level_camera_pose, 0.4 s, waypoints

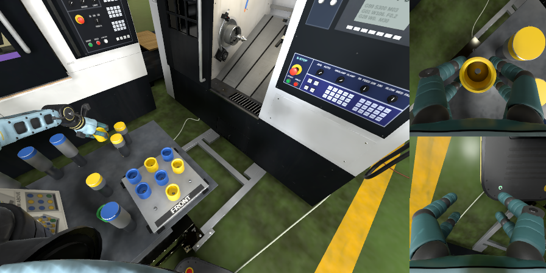R 236 998 -115, 0 100 0, -96 0 30, 63, tips 19 -40 131, 19 40 131, -19 40 131, -19 -40 131. L -486 567 518, 1 90 44, 100 0 -3, 33, tips 19 25 130, 19 -25 130, -19 -29 131, -19 29 131. Base. Head 17 49. Camera 1507, 0 75 66, 100 0 0
R559750221500600500404500530063t500500500i500500500m500500500r500500500 L378642380501590544600500497033t500500500i500500500m500500500r500500500 B500500500 E500500

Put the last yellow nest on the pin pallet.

Rt500501500 L389622369490590542597499524018t500487497i500519494m500524492r500476493
